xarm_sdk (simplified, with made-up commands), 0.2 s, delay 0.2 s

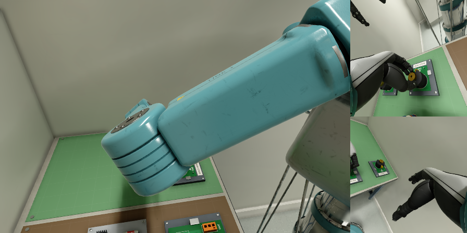R 345 27 1081, 0 0 -100, 100 0 0, 96, tips 15 -12 123, 21 106 124, 4 106 125. L 372 272 922, 0 1 -100, -5 100 1, 28, tips 15 -25 124, 24 -68 125, 7 -68 125. Base. Camera -52 565 1434, 69 -45 -56, -56 -83 -1
right.set_servo_cartesian([345.5, 26.8, 1081.4, -180.0, 0.0, 90.0])
right.set_gripper_position(850)
right.move_thumb(15.0, -12.0, 123.1)
right.move_index(21.2, 105.6, 124.3)
right.move_middle(4.0, 106.3, 125.3)
left.set_servo_cartesian([372.2, 272.4, 922.0, 179.6, -0.1, -177.0])
left.set_gripper_position(249)
left.move_thumb(15.5, -25.2, 124.3)
left.move_index(24.1, -68.3, 125.1)
left.move_middle(6.7, -68.4, 125.5)
base.move(0.0, 0.0, 0.0)

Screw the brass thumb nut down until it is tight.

right.set_servo_cartesian([345.6, 26.7, 1081.3, -180.0, 0.0, 90.0])
left.set_servo_cartesian([371.0, 271.4, 922.0, 179.8, -0.2, -140.0])
left.set_gripper_position(251)
left.move_thumb(15.7, -25.0, 124.4)
left.move_index(24.0, -69.2, 124.9)
left.move_middle(6.7, -68.3, 125.5)
base.move(0.1, 0.0, 0.0)
